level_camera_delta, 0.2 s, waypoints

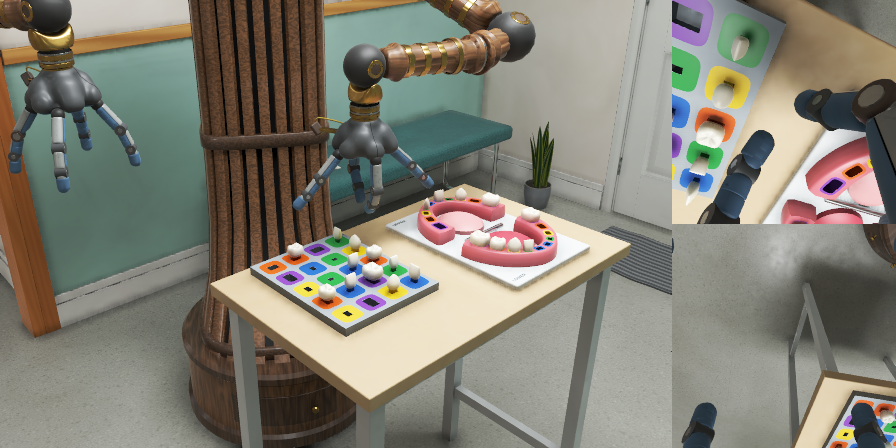R -504 457 1247, 0 100 0, 99 0 13, 195, tips 0 -110 179, 109 0 179, 0 109 179, -109 0 179. L 51 585 1332, 1 100 1, -33 0 94, 30, tips 0 25 179, 144 0 159, 0 -25 178, -146 0 158. Base. Camera 689, -1 43 90, 100 2 0

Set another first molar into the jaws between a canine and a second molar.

R500500500500500500500 L454501472499490501501t500500500i501500498m500500500r499500499 B500500500
